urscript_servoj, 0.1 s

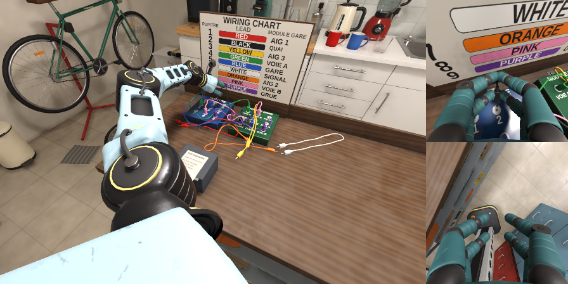R joints 116 72 -99 119 -76 99 -29, 396 -284 195, 0 0 -100, -23 -97 0, 25, tips 19 -20 131, 19 20 131, -19 20 131, -19 -20 131. L joints 101 92 -122 49 -37 29 -140, 439 806 95, 74 30 -60, 38 -93 1, 0, tips 18 5 130, 19 -4 130, -19 -10 131, -19 11 130. Torso joints 677. Base. Head 66 44. Camera 85 77 532, 29 66 -69, 92 -40 0
servoj([2.0199, 1.2572, -1.7340, 2.0794, -1.3219, 1.7319, -0.5093]) # right
rq_move(199) # right
set_thumb([0.019, -0.020, 0.131]) # right
set_index([0.019, 0.020, 0.131]) # right
set_middle([-0.019, 0.020, 0.131]) # right
set_ring([-0.019, -0.020, 0.131]) # right
servoj([1.7693, 1.6119, -2.1238, 0.8554, -0.6491, 0.5145, -2.4366]) # left
rq_move(255) # left
set_thumb([0.018, 0.005, 0.130]) # left
set_index([0.019, -0.004, 0.130]) # left
set_middle([-0.019, -0.010, 0.131]) # left
set_ring([-0.019, 0.011, 0.130]) # left
set_torso([0.677])
set_base([0.000, 0.000, 0.0000])
set_head([1.1561, 0.7596])

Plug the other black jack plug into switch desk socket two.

servoj([2.0195, 1.2561, -1.7342, 2.0787, -1.3216, 1.7321, -0.5089]) # right
set_thumb([0.019, -0.021, 0.131]) # right
set_index([0.019, 0.021, 0.130]) # right
set_middle([-0.019, 0.021, 0.131]) # right
set_ring([-0.019, -0.021, 0.131]) # right
servoj([1.7523, 1.5969, -2.1514, 0.8403, -0.5797, 0.4962, -2.4786]) # left
set_thumb([0.019, -0.018, 0.115]) # left
set_index([0.019, 0.030, 0.105]) # left
set_middle([-0.019, 0.025, 0.107]) # left
set_ring([-0.019, -0.023, 0.108]) # left
set_base([0.000, 0.000, -0.0002])
set_head([1.1540, 0.7599])
